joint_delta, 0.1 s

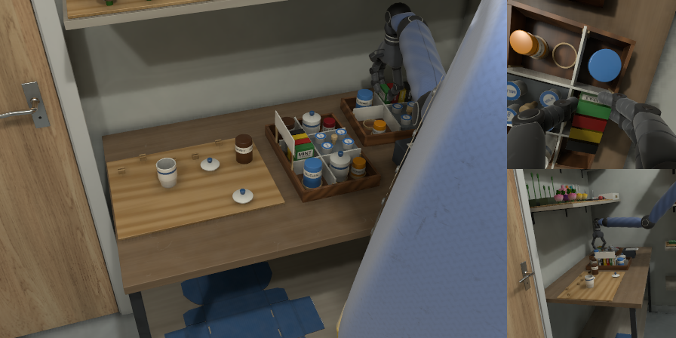R joints 26 32 51 56 -19 -94 -9, 604 -990 88, 3 -3 -100, 87 -50 4, 39, tips 0 -33 177, 15 19 176, -15 38 179. Torso joints 933. Base. Camera 2 521 1021, 48 -62 -63, -80 -60 -2

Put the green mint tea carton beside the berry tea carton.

R502502498494501502500503t500498500i500503500m500502500 B500500500
